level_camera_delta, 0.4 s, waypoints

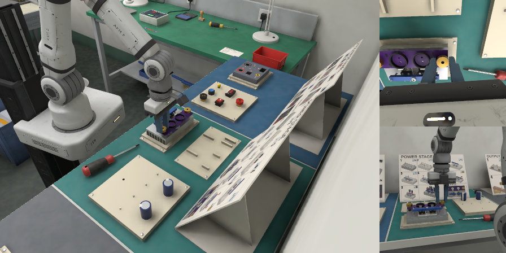R -75 593 693, 0 100 0, -55 0 -84, 24. Camera 671, 2 65 76, 100 -3 0

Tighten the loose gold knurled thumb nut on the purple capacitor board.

R499499501501610500494
